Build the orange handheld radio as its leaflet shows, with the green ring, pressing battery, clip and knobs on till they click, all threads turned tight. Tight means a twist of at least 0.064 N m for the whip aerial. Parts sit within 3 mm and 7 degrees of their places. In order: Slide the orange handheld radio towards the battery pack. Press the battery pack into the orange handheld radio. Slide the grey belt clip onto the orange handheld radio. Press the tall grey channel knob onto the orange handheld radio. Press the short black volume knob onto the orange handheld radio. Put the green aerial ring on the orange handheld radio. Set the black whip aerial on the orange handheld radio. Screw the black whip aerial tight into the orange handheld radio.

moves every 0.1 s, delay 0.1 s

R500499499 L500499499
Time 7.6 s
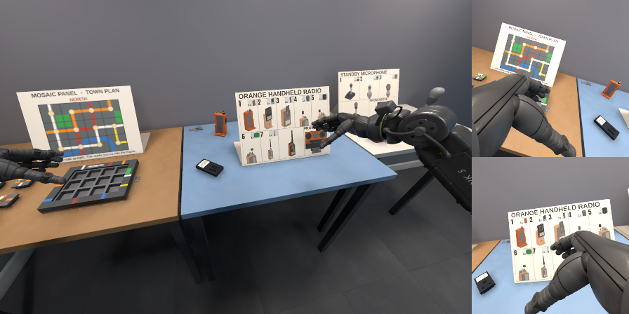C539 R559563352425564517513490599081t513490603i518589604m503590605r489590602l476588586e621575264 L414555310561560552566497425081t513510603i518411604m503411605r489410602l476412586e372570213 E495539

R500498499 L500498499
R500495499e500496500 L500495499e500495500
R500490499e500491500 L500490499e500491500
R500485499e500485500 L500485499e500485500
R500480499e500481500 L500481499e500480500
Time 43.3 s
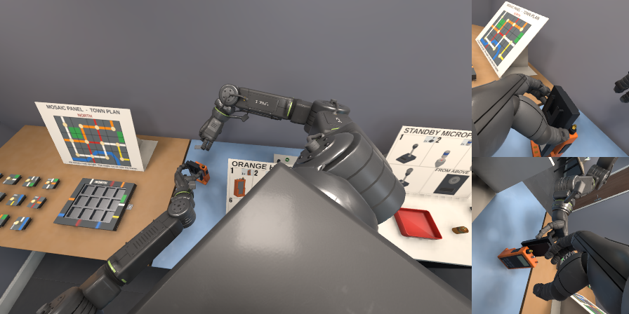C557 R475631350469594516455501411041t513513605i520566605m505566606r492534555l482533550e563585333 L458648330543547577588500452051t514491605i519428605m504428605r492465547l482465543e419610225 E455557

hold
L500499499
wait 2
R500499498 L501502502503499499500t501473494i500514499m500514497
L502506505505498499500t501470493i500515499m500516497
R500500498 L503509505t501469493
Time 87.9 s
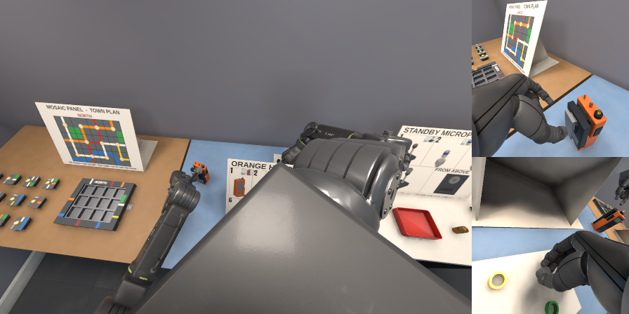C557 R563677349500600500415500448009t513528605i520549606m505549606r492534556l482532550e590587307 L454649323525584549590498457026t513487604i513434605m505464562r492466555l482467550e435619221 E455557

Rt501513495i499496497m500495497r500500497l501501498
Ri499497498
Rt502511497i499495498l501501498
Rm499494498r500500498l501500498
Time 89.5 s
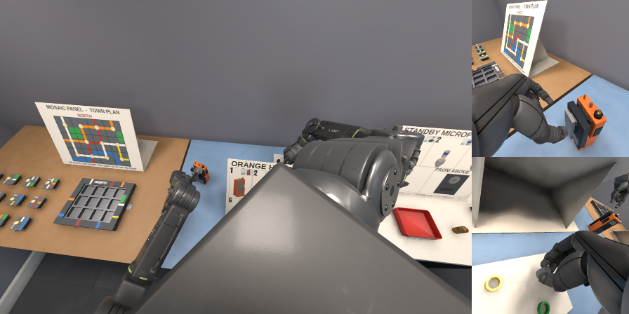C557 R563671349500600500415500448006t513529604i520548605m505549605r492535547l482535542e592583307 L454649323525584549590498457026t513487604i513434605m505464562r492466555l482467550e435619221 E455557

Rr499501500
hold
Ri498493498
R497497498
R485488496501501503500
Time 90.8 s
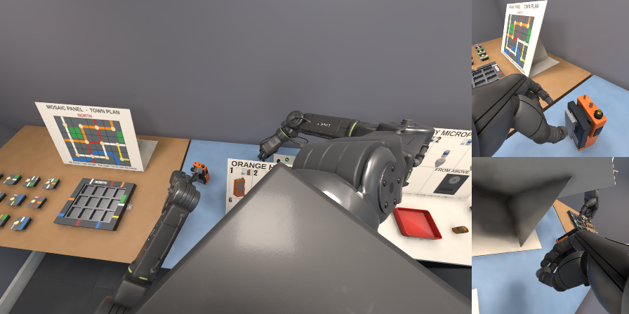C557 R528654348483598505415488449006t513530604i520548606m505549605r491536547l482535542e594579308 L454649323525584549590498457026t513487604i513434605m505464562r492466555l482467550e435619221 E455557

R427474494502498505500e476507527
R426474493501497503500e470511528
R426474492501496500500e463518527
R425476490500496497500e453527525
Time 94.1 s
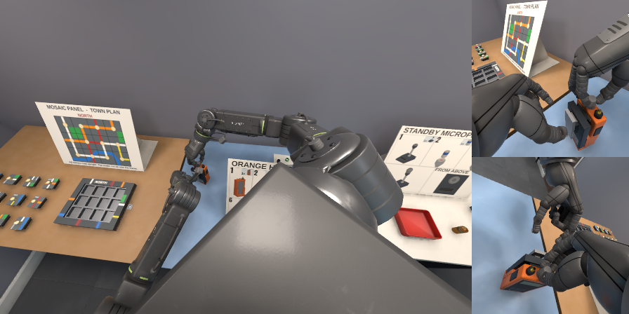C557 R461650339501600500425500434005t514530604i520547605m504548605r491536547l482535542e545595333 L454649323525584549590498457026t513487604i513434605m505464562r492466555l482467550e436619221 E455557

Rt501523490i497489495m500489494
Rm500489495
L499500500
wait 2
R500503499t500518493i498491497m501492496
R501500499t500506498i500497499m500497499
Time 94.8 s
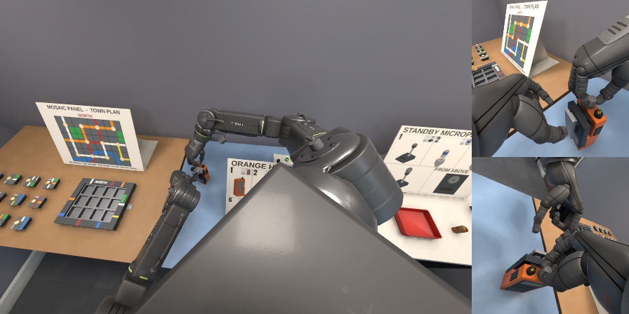C557 R461650339500600500425500433005t513530604i519547605m504548605r491536547l482535542e545596333 L454649324525584549590498457026t513487604i513434605m505464562r492466555l482467550e435619222 E455557

R501499499t500499500i500501500m499500500
R501498499t500499500m499501500
R500491499t500499500i499502500m500502500
R500483499t500498500i500502500m500503500
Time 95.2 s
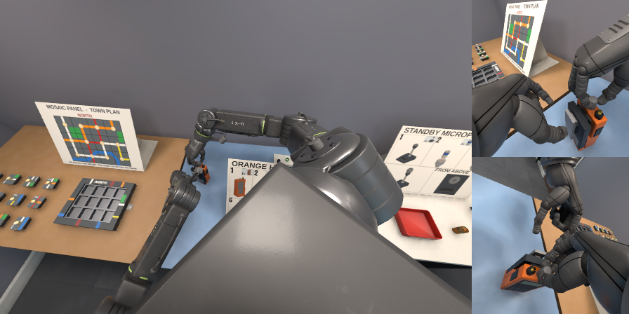C557 R462649339501600499425500434010t514528604i520549605m504550605r491536547l482535542e546595332 L454649323525584549590498457026t513487604i513434605m505464562r492466555l482467550e436619221 E455557

R500477499t500495500i500506500m500506500r500499501l500500501
R500478498t500494500i500507500m501506500r500499504l501498502
R500485498t499496500r500499503l500499503
R500492498m501502500r500499506l500499505
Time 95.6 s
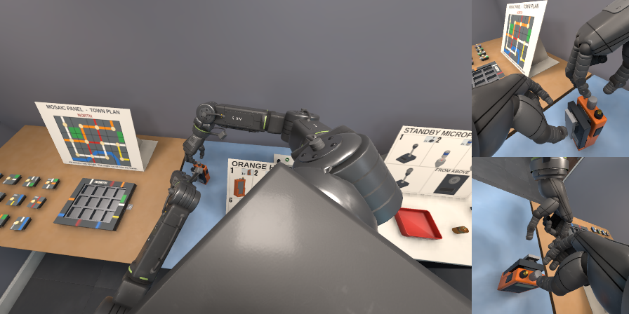C557 R462642339501600500425500434020t513523604i520555605m504555605r491535550l482534544e547593334 L454649323525584549590498457026t513487604i513434605m505464562r492466555l482467550e436619221 E455557

Rl500499504
Rl501499503
Rr500500502l501499502
Rm500501500
Rl500500501
hold
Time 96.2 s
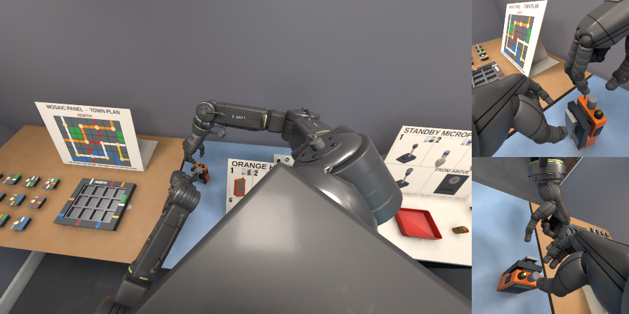C557 R462641339501600500425500434023t513522604i519557605m505557605r491534556l482532550e547592334 L454649323525584549590498457026t513487604i513434605m505464562r492466555l482467550e436619221 E455557

R499500498
hold
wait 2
R506491503503504505500t500497500i500503500m500503500
R515486509505508511500t500494500i500506500m500505500
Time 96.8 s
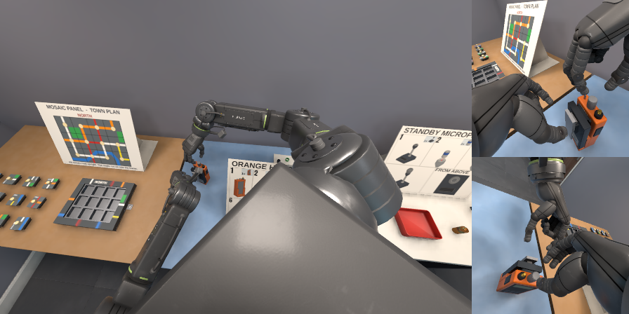C557 R462642339501600500425500434023t513522604i519557605m505557605r491534556l482532550e547592334 L454649323525584549590498457026t513487604i513434605m505464562r492466555l482467550e436619221 E455557

R531493517508515519500
R546506523510519523500t500497500
R559516526509521523500
R566521526507520520500
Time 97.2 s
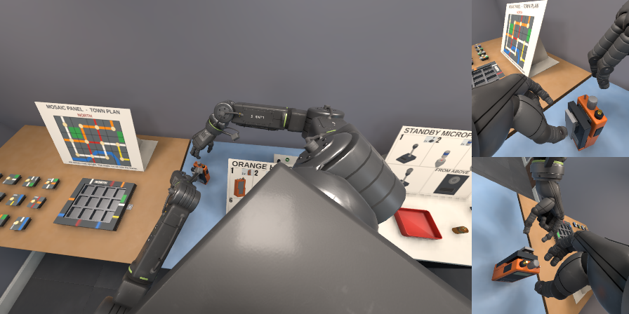C557 R470640344482598509417490445034t513516604i519563605m505562605r491534556l482532550e565587331 L454649323525584549590498457026t513487604i513434605m505464562r492466555l482467550e436619221 E455557

R569523524504518515500e551479470
R571523523501517510500e542493464
R574521519499515506500
R576519516496514502500
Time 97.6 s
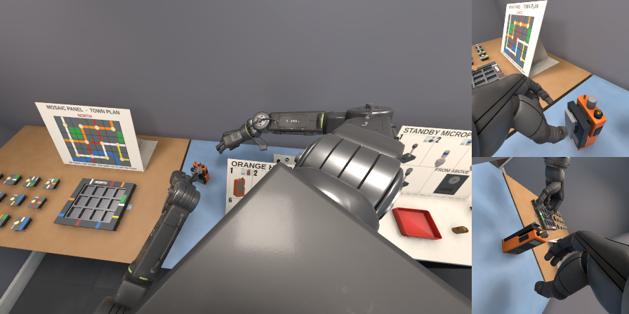C557 R493647353466592520410474464034t512516604i519563605m505562605r491534556l482532550e584579320 L454650323525584549590498457026t513487604i513434605m505464562r492466555l482467550e435619221 E455557

R577517512494512498500
R577517509492511495500
R576517506491510491500
R574518504489510487500
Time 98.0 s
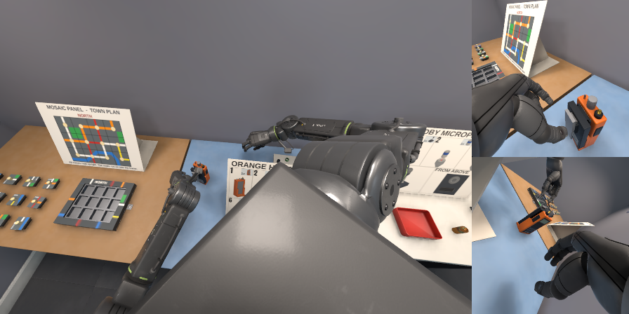C557 R520654358468593519406472480034t512516604i519563605m505562605r491534556l482532550e593579309 L454650323525584549590498457026t513487604i513434605m505464562r492466555l482467550e435619221 E455557

R570523501488509483500
R563529500487508480500
R546534499489506482500
R529532500492504486500
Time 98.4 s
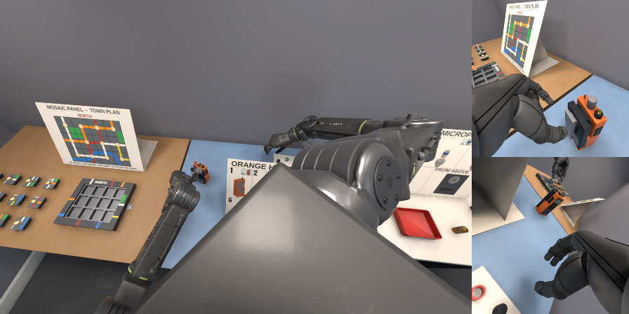C557 R547664359490599505401490495034t512516604i519563605m505562605r491534556l482532550e595574310 L454650323525584549590498457026t513487604i513434605m505464562r492466555l482467550e435619221 E455557

R514522499496502491500
hold
hold
hold
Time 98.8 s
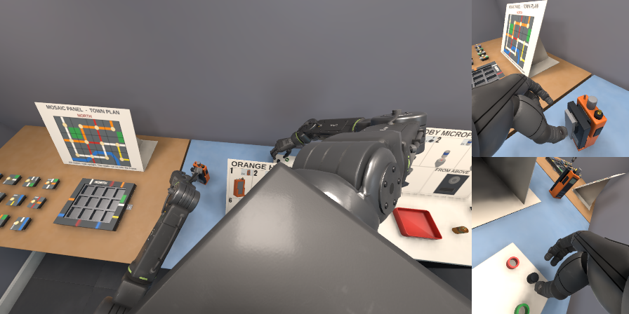C557 R553671359499600500400499498034t512516604i519563605m505562605r491534556l482532550e593575312 L454650323525584549590498457026t513487604i513434605m505464562r492466555l482467550e435619221 E455557

hold
R500508499
R500516499
R500520498
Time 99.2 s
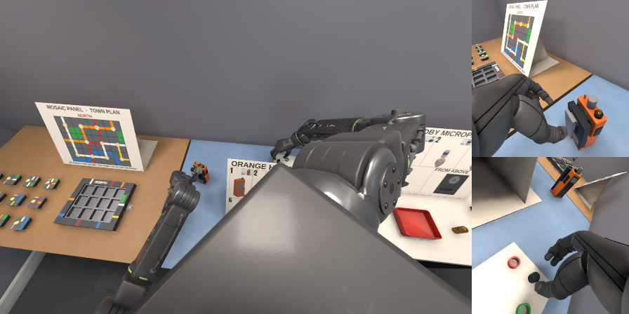C557 R553673359500600500400500498034t512516604i519563605m505562605r491534556l482532550e592578312 L454650323525584549590498457026t513487604i513434605m505464562r492466555l482467550e435619221 E455557

R500517498
R500511498
hold
hold
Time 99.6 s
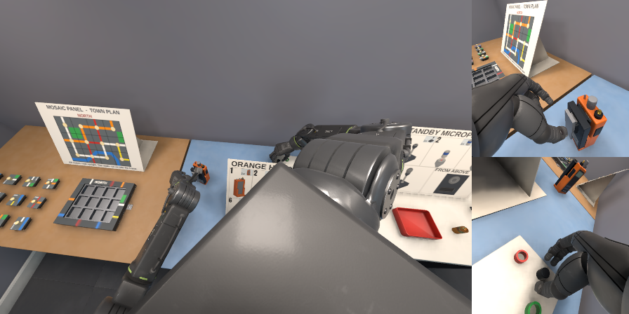C557 R553679359500600500400500498034t512516604i519563605m505562605r491534556l482532550e589583311 L454650323525584549590498457026t513487604i513434605m505464562r492466555l482467550e435619221 E455557

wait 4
R500498499
hold
hold
hold
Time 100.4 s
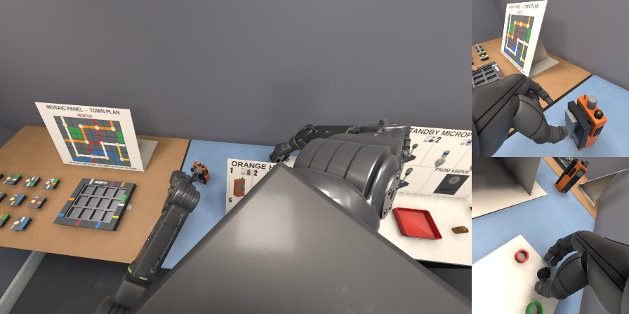C557 R553678359500600500400500498034t512516604i519563605m505562605r491534556l482532550e590582312 L454650323525584549590498457026t513487604i513434605m505464562r492466555l482467550e435619221 E455557

Rt500504500i500497500m500498500
Rt500506500i500495500m500496500
Rm500496500
Rt500505500i500495500m500496500
Rt500504500i500495500m500496500
Rt500504500i500495500m500496500
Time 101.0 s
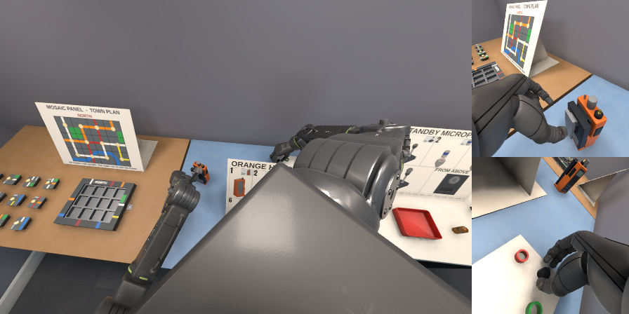C557 R553679359500600500400500498023t513522604i519558605m505558605r491534556l482532550e590582312 L454650323525584549590498457026t513487604i513434605m505464562r492466555l482467550e435619221 E455557

Rt500504500i500495500m500496500
Rt500504500i500495500m500496500
Rt500504500i500495500m500496500
Rt500505500i500495500m500496500
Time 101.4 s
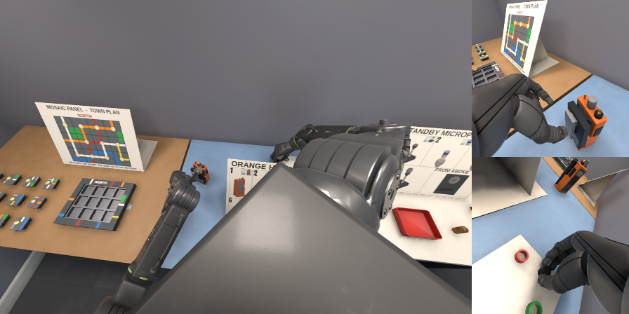C557 R553679359500600500400500498013t513527605i520552605m505553605r491534556l482532550e590582312 L454650323525584549590498457026t513487604i513434605m505464562r492466555l482467550e435619221 E455557

Rt500501500i500499500m501500500
Rt501507498i500497499m500498499r500500499
Rt501513495i499494497m500495497r500500497l501501498
Rt502516494i499492497m499493497
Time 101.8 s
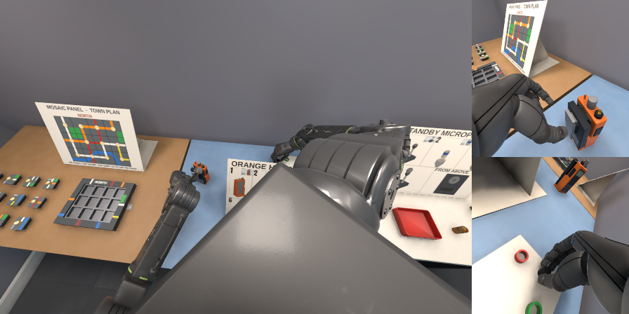C557 R553678359500600500400500498010t513528605i520550606m505552605r491534555l482533550e590582312 L454650323525584549590498457026t513487604i513434605m505464562r492466555l482467550e435619221 E455557

Rl501500498
R500499499t501514495i498492497m500492497r500500498l500500498
Rr500500498
Rr500500498l500500498
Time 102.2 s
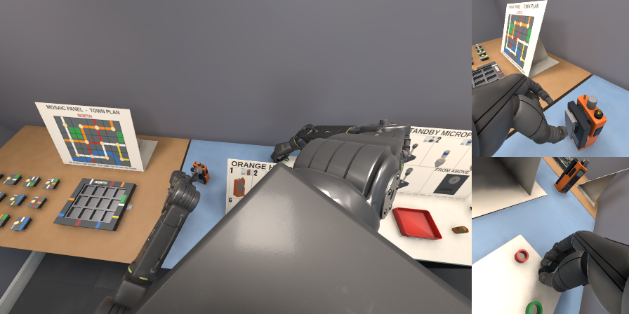C557 R553679359500600500400500498008t513530604i520549605m505551605r491534552l482533547e589583312 L454650323525584549590498457026t513487604i513434605m505464562r492466555l482467550e435619221 E455557

hold
Rr500500498l500501498
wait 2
R500498499r500501498l500501498
R500494499
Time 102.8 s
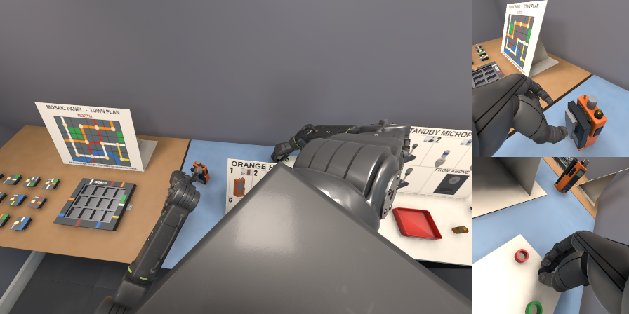C557 R553679359500600500400500498008t513530604i520549605m505551605r492534549l482534544e589583312 L454650323525584549590498457026t513487604i513434605m505464562r492466555l482467550e435619221 E455557

R500489499
R501482498e507487501
R500478498r500501499
R500482498
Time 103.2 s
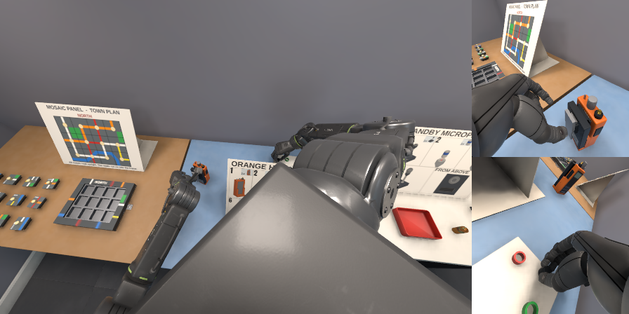C557 R553675359500600500400500498008t513530604i520549605m505551605r492535548l482535543e591579312 L454650323525584549590498457026t513487604i513434605m505464562r492466555l482467550e435619221 E455557

hold
hold
hold
hold
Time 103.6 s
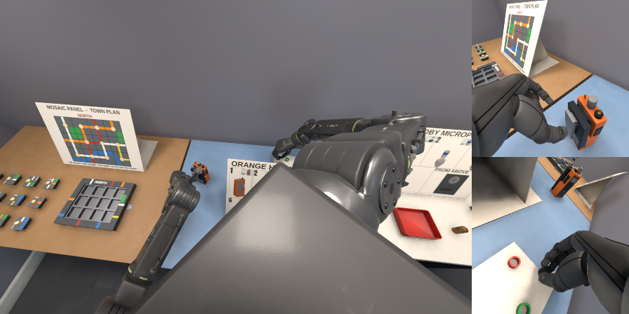C557 R553671359500600500400500498008t513530604i520549605m505551605r492536547l482535543e593576312 L454650323525584549590498457026t513487604i513434605m505464562r492466555l482467550e435619221 E455557

R488486499500499505500 L487498485e487499488
R475474499501498509500 L475497472e477499474
R456467498503496514500 L467498465e473499466
R443468497505495517500 L468500467e477498467
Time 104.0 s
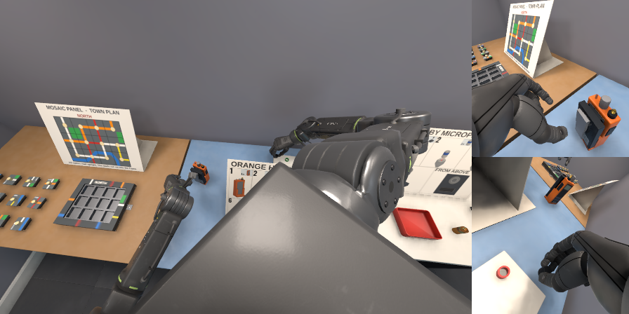C557 R547666359493600501400493496008t513530604i520549605m505551605r492536547l482535543e593574312 L448649317525584549590498457026t513487604i513434605m505464562r492466555l482467550e431619216 E455557

R434471496506493517500 L479501478e485498478
R431474495506492514500
R429475493505490511500
R428476491505488508500 L500500499
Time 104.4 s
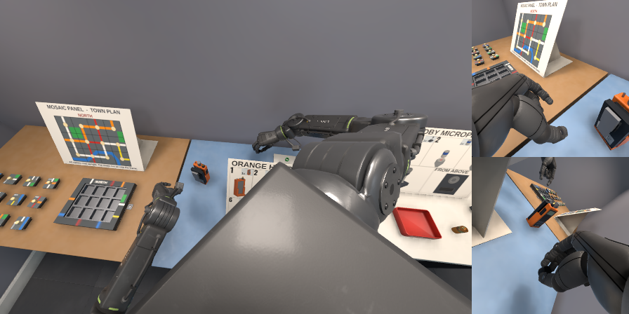C557 R524656359475597506404476487008t513530604i520549605m505551605r492536547l482535543e593576313 L442649311525583549590498457026t513487604i513434605m505464562r492466555l482467550e425619208 E455557

R427476488505487505500
R427476486506485502500e473508525
R428476483505483498500e467513525
R428476481505481495500e459521524
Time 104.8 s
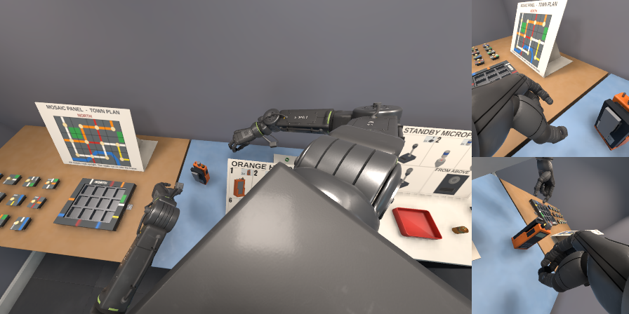C557 R494647354470595507410474466008t513530604i520549605m505551605r492536547l482535543e582579323 L442649311525584549590498457026t513487604i513434605m505464562r492466555l482467550e425619208 E455557

R427478479504479491500
R427481478503476487500
R431488477501473483500
R439497476500473480500
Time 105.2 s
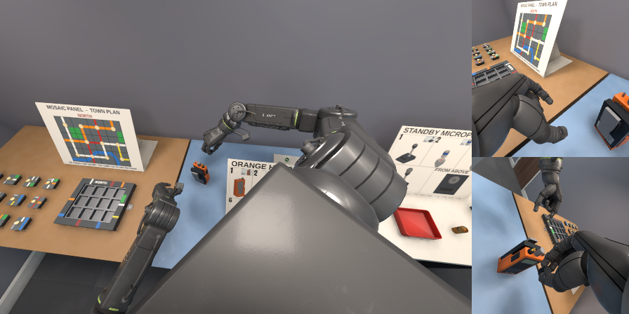C557 R472642347480598503418485444008t513530604i520549605m505551605r492536547l482535543e568586330 L442650311525584549590498457026t513487604i513434605m505464562r492466555l482467550e425619208 E455557

R456508480500478483500e427508516
R473516486500485488500e449500510
R489514493501492494500e473498505
Re488499502
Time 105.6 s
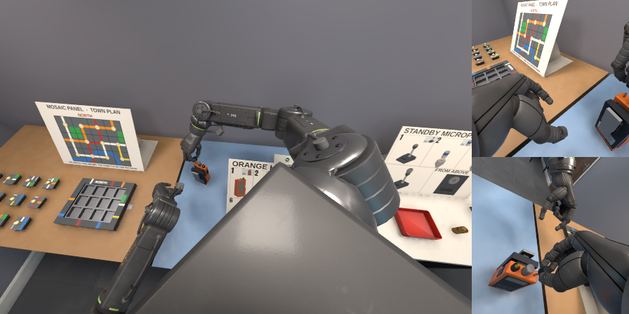C557 R458645341499600500433499425008t513530604i520549605m505551605r492536547l482535543e543591336 L442650311525584549590498457026t513487604i513434605m505464562r492466555l482467550e426619208 E455557

hold
hold
hold
hold
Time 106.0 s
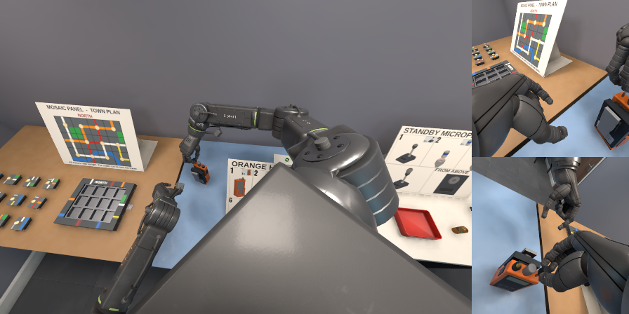C557 R458646341499600500435500424008t513530604i520549605m505551605r492536547l482535543e539591336 L442650311525584549590498457026t513487604i513434605m505464562r492466555l482467550e426619208 E455557

hold
R501503498499501502500t502520492i498489496m499489494r500501500
R502507499498501505500t502522491i498488496m499488494
R501508499
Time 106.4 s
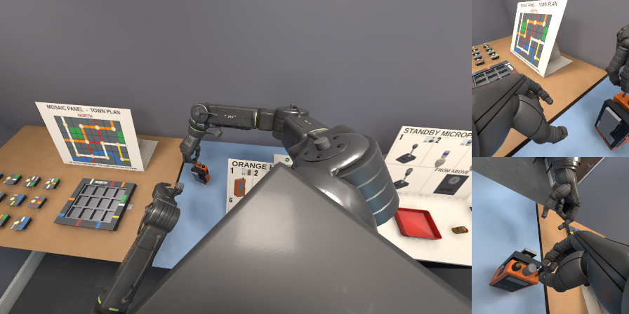C557 R458647341498600500434498425007t513530604i520549605m505551605r492536547l482535543e540591336 L442650311525584549590498457026t513487604i513434605m505464562r492466555l482467550e426619208 E455557

R501508499
R500506498
R500506498i497489495
R500506498
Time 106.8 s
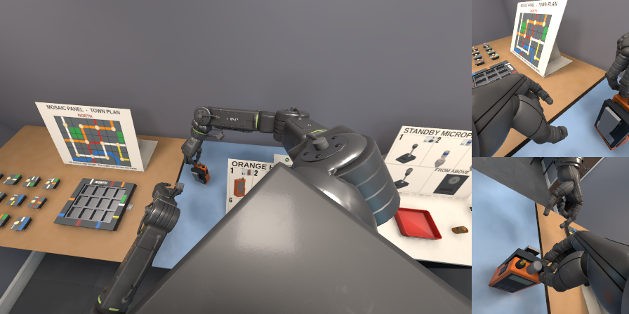C557 R458650341495600498434496425007t513530604i521548605m504550604r492536547l482535543e541593335 L442650311525584549590498457026t513487604i513434605m505464562r492466555l482467550e426619208 E455557

R500506499
R500506499
R500507499
R500506499
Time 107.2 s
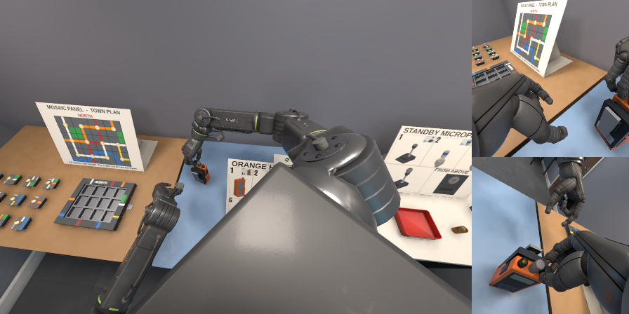C557 R458652341495600498434495425007t513530604i520548605m504550604r492536547l482535543e540593335 L442650311525584549590498457026t513487604i513434605m505464562r492466555l482467550e426619208 E455557

R500506499
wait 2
R500502499t501512496i499495498m500495498
R500499499t499500500i500500501m500499500
Rt500499500i500501500m500501500
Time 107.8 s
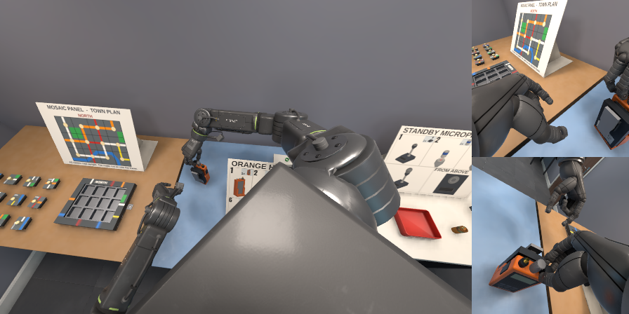C557 R457652342495600499434495425007t513529604i520548605m504550604r492536547l482535543e539594335 L442650311525584549590498457026t513487604i513434605m505464562r492466555l482467550e425619208 E455557

R501498499t500499500i500501500m500502500
R501491499t500499500i500502499m500502500
R501483498t500498500i500503500m500503500
R500477498t500493500i500508500m500507501r500498502l500499503
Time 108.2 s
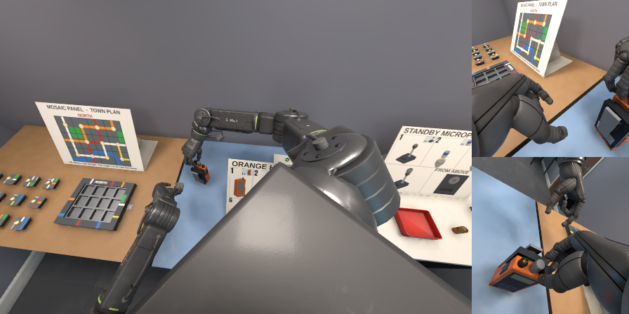C557 R458651341495600498434496425012t513527605i520550605m504552604r492536547l482535543e540593335 L442650311525584549590498457026t513487604i513434605m505464562r492466555l482467550e426619208 E455557

R500477498m501506501r500498503
R500484499t500496500m501503501r500498506l501499505
Rl500500503
Rr500499503l500500502
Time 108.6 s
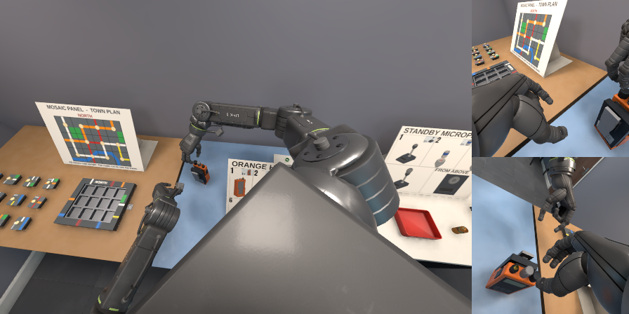C557 R458644341495600499434496425025t513521605i520558605m505558605r492534550l482534546e542590336 L442650311525584549590498457026t513487604i513434605m505464562r492466555l482467550e426619208 E455557

Rr500500502l500500501
Rr500500502l501499502
hold
hold
hold
R500500498
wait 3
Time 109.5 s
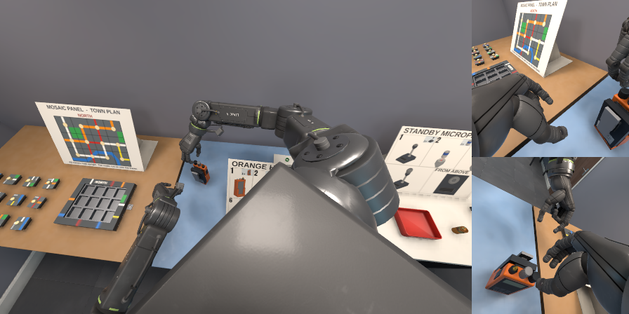C557 R458644341495600498434496425025t513521605i520558605m505558605r492534555l482533550e542590336 L442650311525584549590498457026t513487604i513434605m505464562r492466555l482467550e426619208 E455557

R497484503t500495500i500505500m500505500
R494471509501499501500e494483511
R492471518507494503500t500496500
R494482524514488505500e492480511
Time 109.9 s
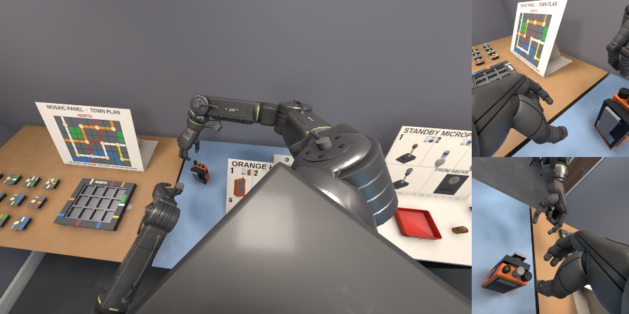C557 R456638343494600499435496424033t513517605i520562605m505562605r492534555l482533550e541588338 L442650311525584549590498457026t513487604i513434605m505464562r492466555l482467550e426619208 E455557

R499495524522482507500e497483509
R506504521526478507500
R513510517528475505500
R519513515529474502500
